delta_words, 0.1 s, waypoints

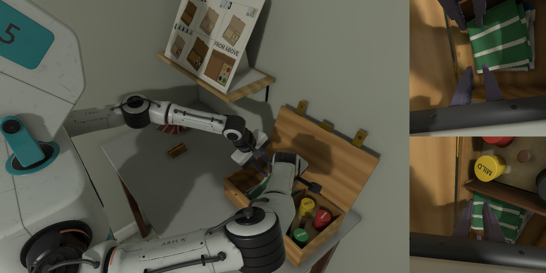R 244 734 589, 26 87 41, -72 46 -52, 21. L 185 734 671, 48 87 11, -72 46 -52, 21. Base. Camera 818, -4 64 77, 100 5 0

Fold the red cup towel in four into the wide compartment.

R left 11 up 22 near 6 tipnear 4 ccw 4 tipright 1 open 4 L left 16 up 24 near 4 tipleft 1 open 4 B500500500
